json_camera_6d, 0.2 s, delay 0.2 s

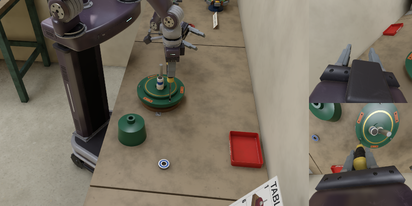R 63 -124 1211, 1 73 68, -5 -68 73, 30. L 192 -271 1383, 78 47 -42, -51 86 2, 56. Base. Camera 944, -1 -74 -67
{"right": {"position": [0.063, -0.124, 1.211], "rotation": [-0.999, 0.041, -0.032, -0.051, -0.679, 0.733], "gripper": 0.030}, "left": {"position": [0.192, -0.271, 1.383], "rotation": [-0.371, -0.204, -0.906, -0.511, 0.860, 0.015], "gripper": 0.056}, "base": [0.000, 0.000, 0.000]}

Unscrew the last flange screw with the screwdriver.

{"right": {"position": [0.063, -0.124, 1.211], "rotation": [-0.633, -0.517, 0.576, 0.774, -0.437, 0.458], "gripper": 0.020}, "left": {"position": [0.192, -0.271, 1.383], "rotation": [-0.371, -0.205, -0.906, -0.511, 0.860, 0.015], "gripper": 0.056}, "base": [0.000, 0.000, 0.000]}
